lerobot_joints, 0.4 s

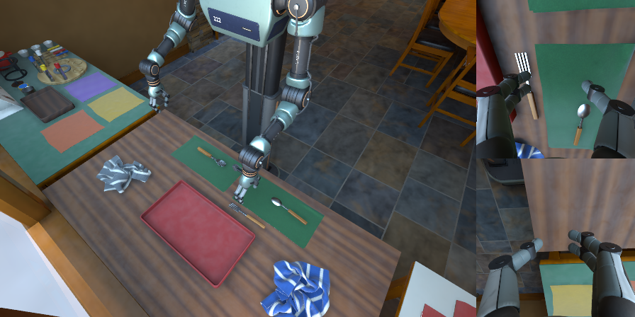R joints -28 37 102 34 -71 8, 267 -407 872, 0 0 -100, 100 0 0, 40, tips 0 -29 145, 12 27 147, -12 28 147. L joints -4 7 85 7 -78 -6, 397 285 837, 4 0 -100, -99 10 -4, 81, tips 0 51 146, 12 -46 146, -12 -48 147. Torso joints 920. Base. Camera 827 569 1724, -49 -38 -78, -61 79 0
{"right_j1.pos": -28.5, "right_j2.pos": 36.9, "right_j3.pos": 102.3, "right_j4.pos": 33.9, "right_j5.pos": -71.3, "right_j6.pos": 7.5, "right_grip.pos": 31, "right_thumb_x.pos": 0.0, "right_thumb_y.pos": -29.1, "right_thumb_z.pos": 145.5, "right_index_x.pos": 11.5, "right_index_y.pos": 27.4, "right_index_z.pos": 146.9, "right_middle_x.pos": -11.5, "right_middle_y.pos": 27.8, "right_middle_z.pos": 146.8, "left_j1.pos": -3.7, "left_j2.pos": 7.2, "left_j3.pos": 84.6, "left_j4.pos": 7.3, "left_j5.pos": -78.5, "left_j6.pos": -6.1, "left_grip.pos": 64, "left_thumb_x.pos": 0.0, "left_thumb_y.pos": 50.8, "left_thumb_z.pos": 145.7, "left_index_x.pos": 11.5, "left_index_y.pos": -46.2, "left_index_z.pos": 146.3, "left_middle_x.pos": -11.5, "left_middle_y.pos": -47.5, "left_middle_z.pos": 146.5, "t1.pos": 919.9, "forward.pos": 0.0, "left.pos": 0.0, "turn_left.pos": 0.0}

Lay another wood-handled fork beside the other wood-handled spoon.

{"right_j1.pos": -28.4, "right_j2.pos": 36.8, "right_j3.pos": 102.3, "right_j4.pos": 33.9, "right_j5.pos": -71.3, "right_j6.pos": 7.5, "right_grip.pos": 32, "right_thumb_x.pos": 0.0, "right_thumb_y.pos": -28.4, "right_thumb_z.pos": 145.4, "right_index_x.pos": 11.5, "right_index_y.pos": 26.8, "right_index_z.pos": 146.8, "right_middle_x.pos": -11.5, "right_middle_y.pos": 27.9, "right_middle_z.pos": 146.7, "left_j1.pos": 0.2, "left_j2.pos": 9.7, "left_j3.pos": 79.4, "left_j4.pos": 10.0, "left_j5.pos": -76.7, "left_j6.pos": -5.2, "left_grip.pos": 53, "left_thumb_x.pos": 0.0, "left_thumb_y.pos": 43.8, "left_thumb_z.pos": 145.7, "left_index_x.pos": 11.5, "left_index_y.pos": -39.5, "left_index_z.pos": 146.3, "left_middle_x.pos": -11.5, "left_middle_y.pos": -39.7, "left_middle_z.pos": 146.5, "t1.pos": 919.9, "forward.pos": 0.0, "left.pos": 0.1, "turn_left.pos": 0.0}
